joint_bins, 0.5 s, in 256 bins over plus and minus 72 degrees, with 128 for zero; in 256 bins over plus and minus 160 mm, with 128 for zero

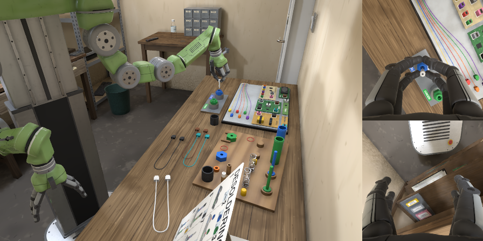R joints -15 -54 55 111 122 146 51, 272 -145 795, 0 0 -100, 9 100 0, 126, tips 18 -74 147, 18 74 147, -18 74 147, -18 -74 147. L joints 80 24 49 45 138 119 -126, 181 805 930, 3 34 -94, 100 -9 0, 0, tips 18 5 144, 18 -7 144, -18 -11 146, -18 13 146. Torso joints 645. Base. Camera 959 -232 1427, -63 58 -51, 69 72 -3

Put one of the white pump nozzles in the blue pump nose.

128 128 128 128 128 128 128 255 128 128 128 128 128 128 128 128 128 128 128 128 128 128 126 128 129 126 129 0 128 123 126 128 136 124 128 135 124 128 121 124 128 128 128 128
